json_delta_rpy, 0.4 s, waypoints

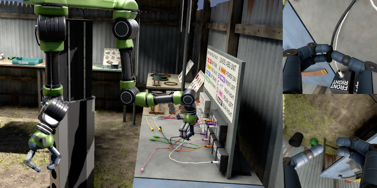R 370 -419 192, 26 -5 -96, 18 98 0, 25, tips 0 -21 130, 12 20 131, -12 20 131. L 445 359 144, 12 -41 -90, -7 90 -42, 4, tips 0 11 126, 12 -9 130, -12 -12 131. Base. Camera 1354 -896 766, -69 68 -24, 70 72 5

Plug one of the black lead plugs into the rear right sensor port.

{"right": {"position": {"x": -0.4, "y": 0.1, "z": 0.1}, "grip": 0.19, "thumb": {"thumb_x": 0.0, "thumb_y": 0.2, "thumb_z": 0.0}, "index": {"index_x": 0.0, "index_y": 0.2, "index_z": -0.7}, "middle": {"middle_x": 0.0, "middle_y": 0.3, "middle_z": -0.4}}, "left": {"position": {"x": 42.2, "y": 57.9, "z": -65.5}, "rotation": {"roll": 16.6, "pitch": 0.6, "yaw": 25.9}, "grip": 0.00, "thumb": {"thumb_x": 0.0, "thumb_y": -14.7, "thumb_z": -10.0}, "index": {"index_x": 0.0, "index_y": 14.1, "index_z": -8.6}, "middle": {"middle_x": 0.0, "middle_y": 14.2, "middle_z": -8.6}}, "base": {"forward": -0.1, "left": 0.0, "turn_left": 0.0}}
